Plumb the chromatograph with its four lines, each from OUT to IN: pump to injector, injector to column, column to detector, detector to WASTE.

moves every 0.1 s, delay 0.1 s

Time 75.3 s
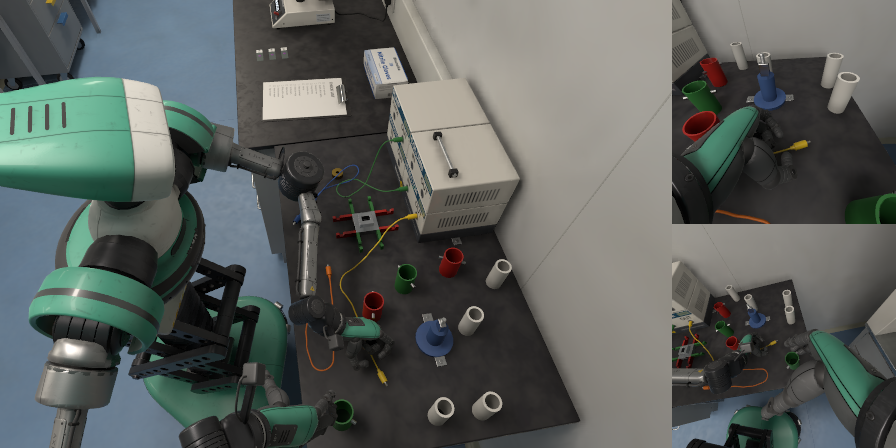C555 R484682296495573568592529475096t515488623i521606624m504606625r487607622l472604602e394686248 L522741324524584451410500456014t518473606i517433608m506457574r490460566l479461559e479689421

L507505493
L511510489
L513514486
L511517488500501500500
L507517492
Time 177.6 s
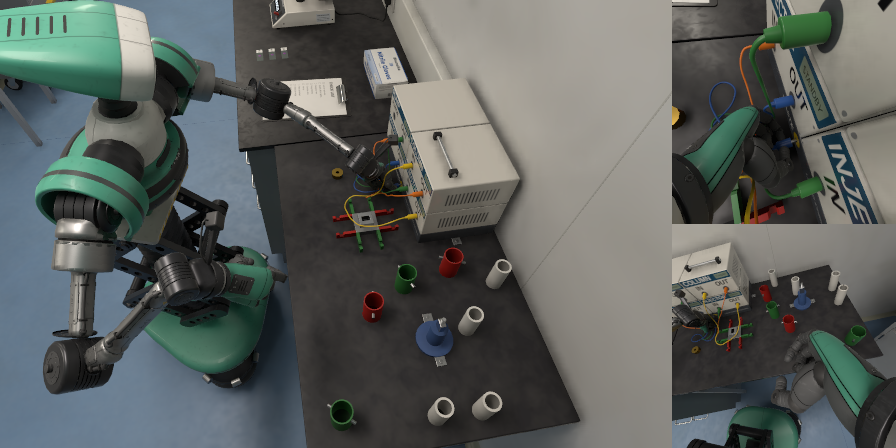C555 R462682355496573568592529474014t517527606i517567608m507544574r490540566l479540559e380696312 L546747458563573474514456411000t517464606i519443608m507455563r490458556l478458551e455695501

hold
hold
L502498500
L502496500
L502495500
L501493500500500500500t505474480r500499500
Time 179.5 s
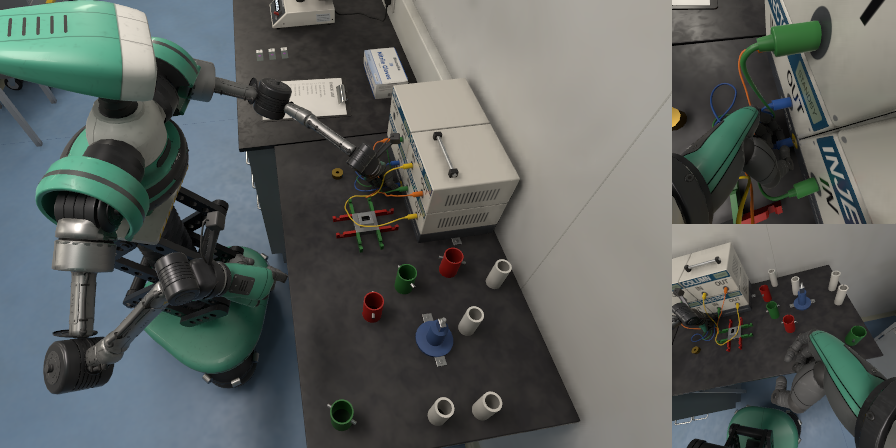C555 R463682355496573568592529474014t517527606i517567608m507544574r490540566l479540559e380696311 L547747459562574474515456411000t518463606i518441609m507455563r490457556l478458551e456694500

L509494502
L509494502
L510494502
L511494502
L512494502
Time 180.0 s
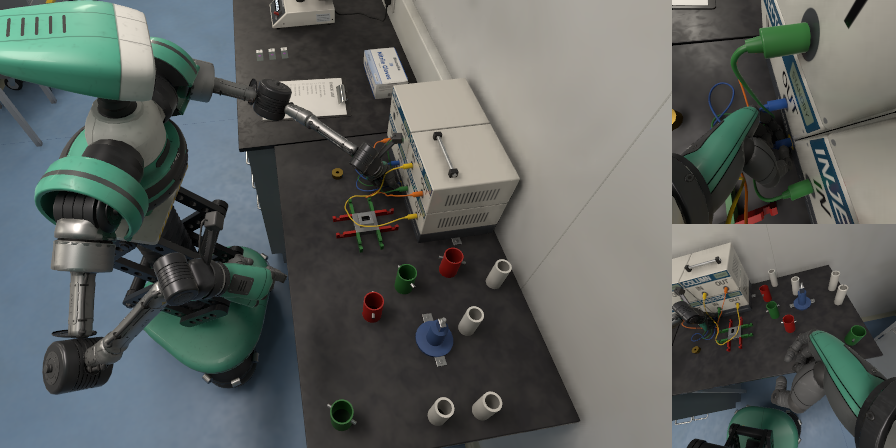C555 R462682355496573568592529474014t517527606i517567608m507544574r490540566l479540559e380696312 L548746459562574475515456411000t516462605i518441609m507455563r490457556l478458551e456694498

L514494503
L501501500500500500500
hold
hold
L502500501
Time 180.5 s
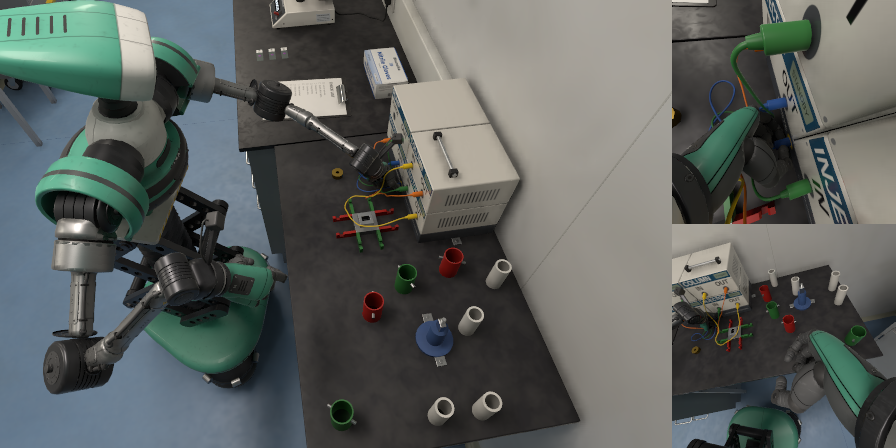C555 R463682355496573568592529474014t517527606i517567608m507544574r490540566l479540559e380696312 L549747459563573475516456412000t517462605i518440609m507455563r490457556l478458551e456694498

hold
hold
L501500501500502501500
L499500501
hold
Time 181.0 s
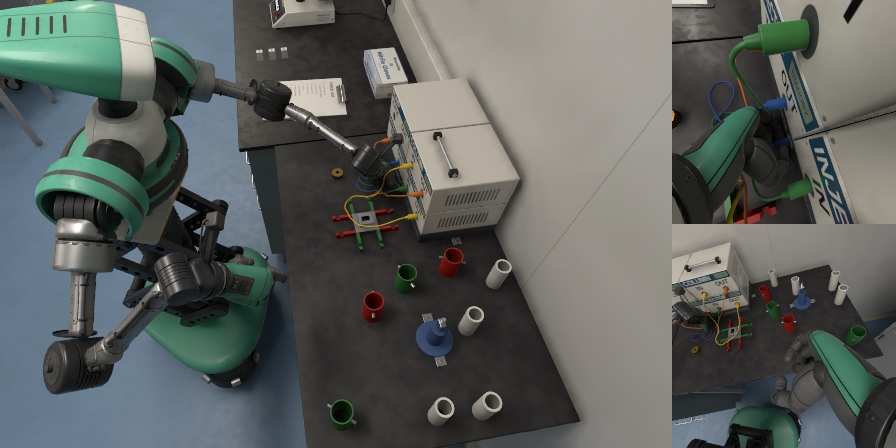C555 R462682355496573568592529474014t517527606i517567608m507544574r490540566l479540559e380696312 L548747459562574474515456411000t517462605i518441609m507455563r490457556l478458551e456694499

hold
hold
L499500500
L498500500
hold
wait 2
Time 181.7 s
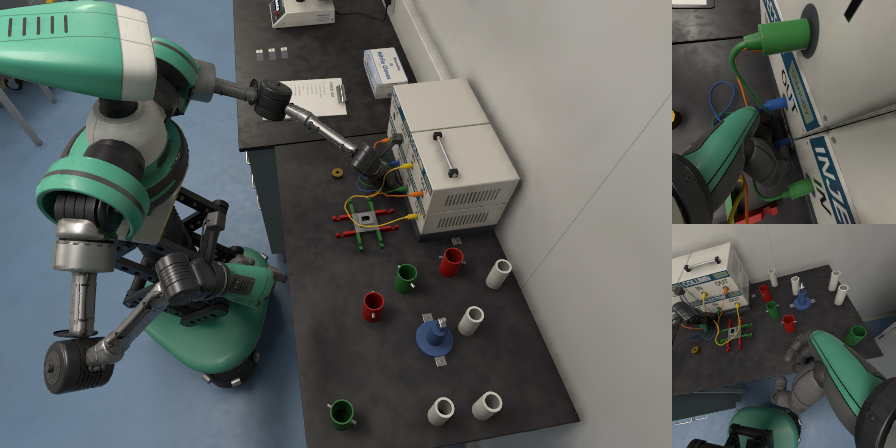C555 R463682355496573568592529474014t517527606i517567608m507544574r490540566l479540559e380696312 L548747459562574474515457411000t518462605i518441609m507455563r490457556l478458551e456694499

L500500501t504477483i507528479m500500501l500500501
L501500501t502488494i503516490m500501505r500501504l500500503
L502500501t500502500i500501497m500502508r500502508l501502506
Lt500508503i499494499m500500506r500502505l501502505
Lt501509503i499493499m499500506
Li499494500m499500504r500500502l500500502
Lt500502499m500501504l500500502
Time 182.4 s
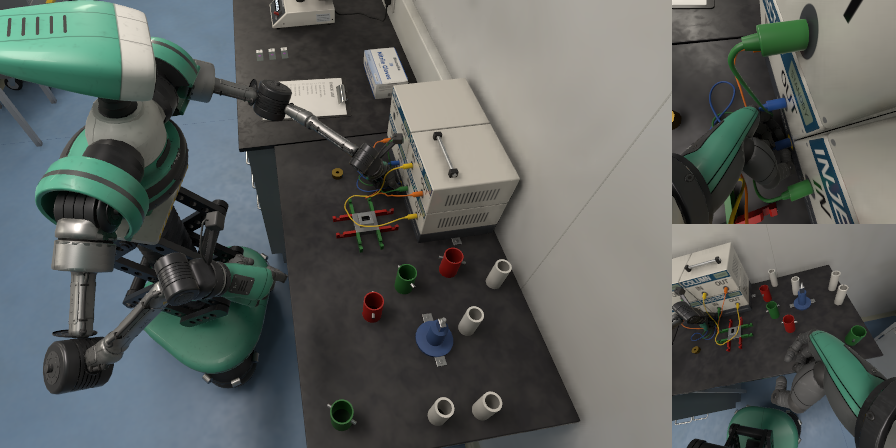C555 R462682355496573568592529474014t517527606i517567608m507544574r490540566l479540559e380696312 L548747459562574474515457411011t518471608i518435607m506456571r490459562l478460556e456694499

Lt500499498m500500504r500500502
L501500500t499501499i499497500m500499504r500500502l500500501
L500498501l500500501
L498494502
L495486504m500499503
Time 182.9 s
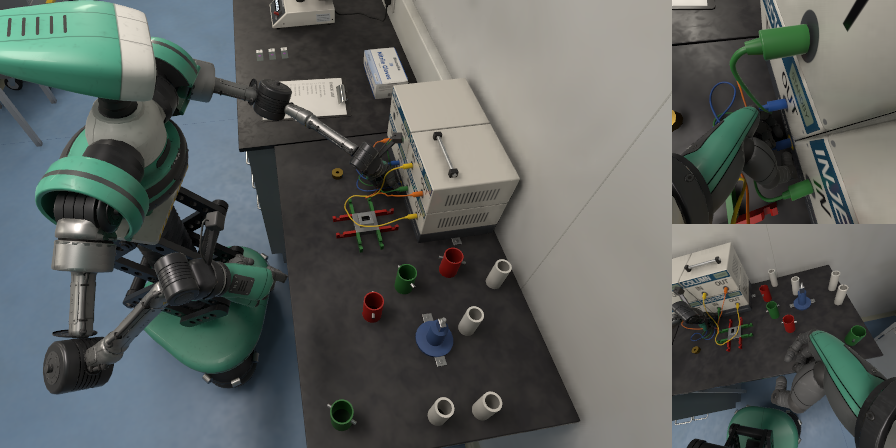C555 R463682355496573568592529474014t517527606i517567608m507544574r490540566l479540559e380696312 L548746459562574474515456411015t517473607i517431608m506456575r490459566l478460559e456694500

L490478505i500501500m500500501l501501501
L484473503m500500499
L479473501i500502500m500500498e497494518
L474479498e496496518
L472484496500501501500
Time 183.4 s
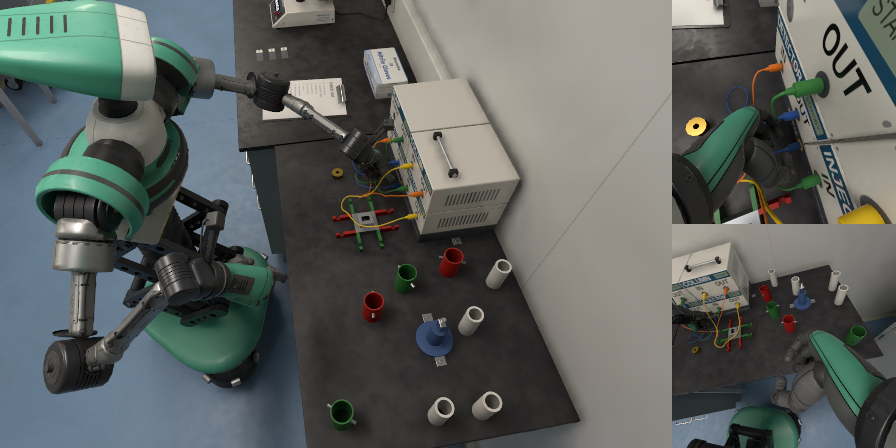C555 R463682355496573568592529474014t517527606i517567608m507544574r490540566l479540559e380696312 L539734460562574474515456411015t517474607i517432608m506456575r490459566l479461560e454692509

L476490496i500501500
L483493498
L491498499
hold
hold
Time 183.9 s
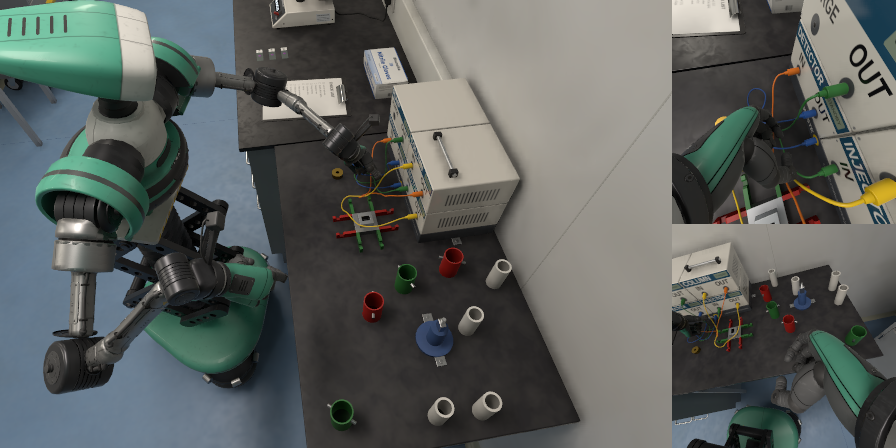C555 R463682355496573568592529474014t517527606i517567608m507544574r490540566l479540559e380696312 L532731459561574473514456411014t517473607i517433608m506456575r490459566l479461560e453693512

hold
hold
hold
L499499499
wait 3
L499497503
L496494506
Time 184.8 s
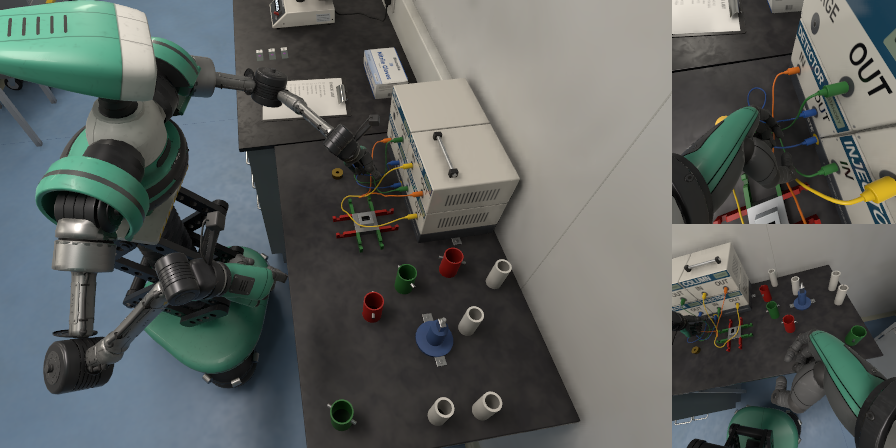C555 R463682355496573568592529474014t517527606i517567608m507544574r490540566l479540559e380696312 L532731459561574473514456411014t517473607i517433608m506456575r490459566l479461560e453693512

L491488510
L486483512
L479477514
L473473514e492492522
L467470512e492491521
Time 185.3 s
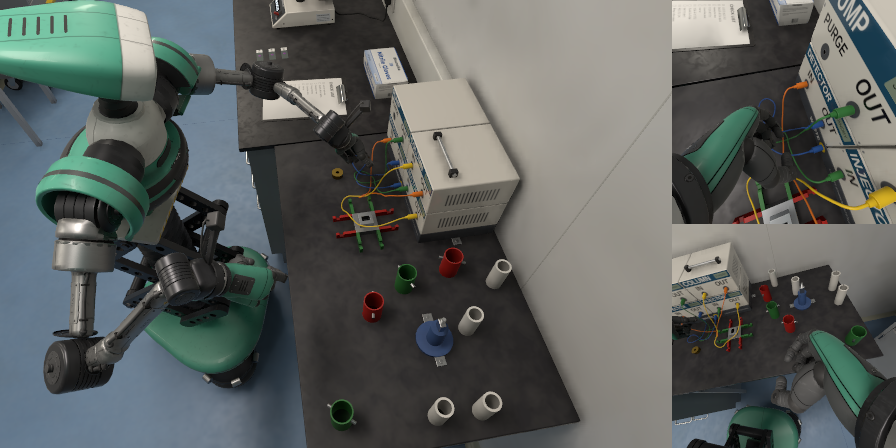C555 R463682355496573568592529474014t517527606i517567608m507544574r490540566l479540559e380696312 L525723465562574473514456411014t517473607i517433608m506456575r490459566l479461560e450692519

L463469510e491495518
L465471509e490498515
L478482506500501500500e494499509
hold
L500500500
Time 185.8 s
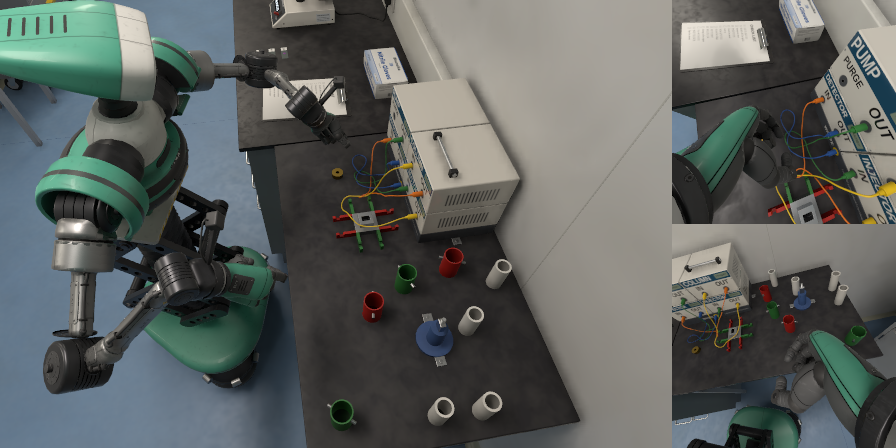C555 R462682355496573568592529474014t517527606i517567608m507544574r490540566l479540559e380696311 L510710469562574473513456411014t517473607i517433608m506456574r490459566l479461560e446690528

hold
hold
L498498501
L497497501500501500500
hold
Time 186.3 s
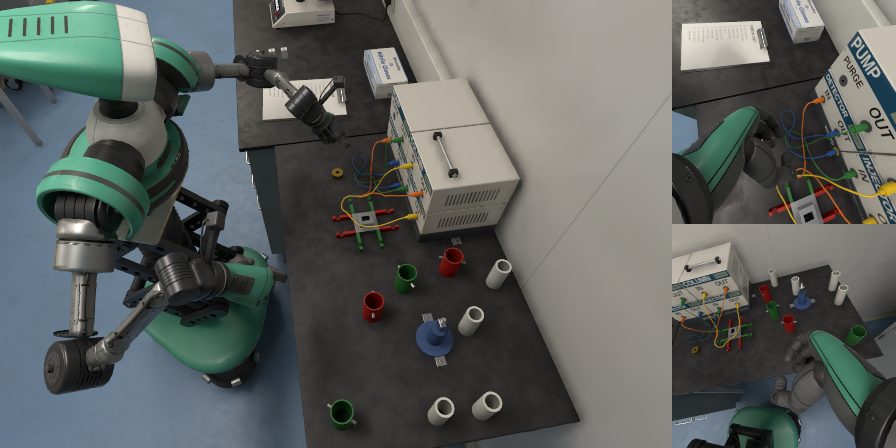C555 R463682355496573568592529474014t517527606i517567608m507544574r490540566l479540559e380696311 L510709469562574473513456411014t517473607i517433608m506456574r490459566l479461560e446690528

L499499500
hold
hold
hold
hold
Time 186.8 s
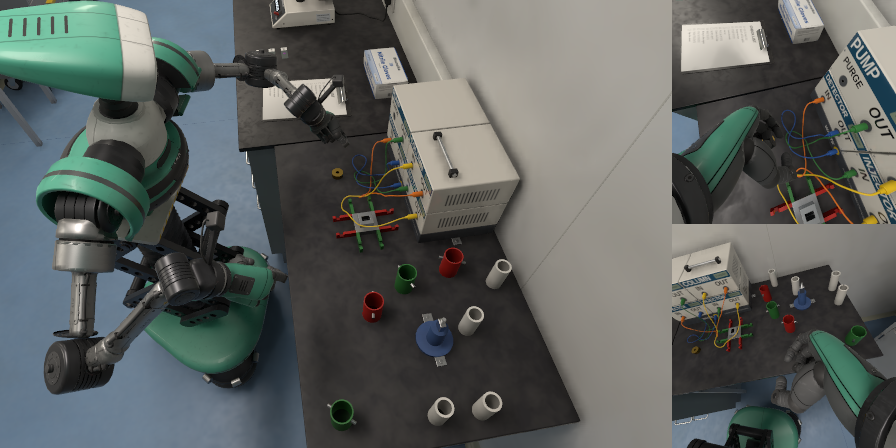C555 R463682355496573568592529474014t517527606i517567608m507544574r490540566l479540559e380696311 L509709469561574472513456411014t517473607i517433608m506456574r490459566l479461560e445689528

hold
hold
hold
hold
hold
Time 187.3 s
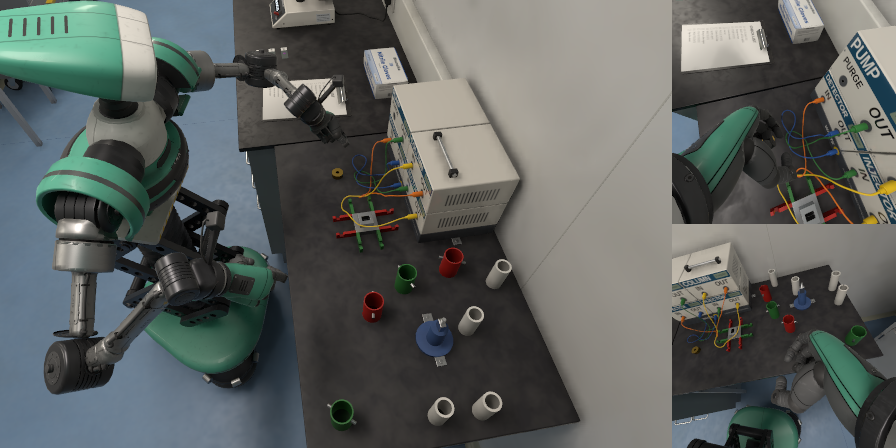C555 R463682355496573568592529474014t517527606i517567608m507544574r490540566l479540559e380696311 L509709469561574472513456411014t517473607i517433608m506456574r490459566l479461560e445689528

done
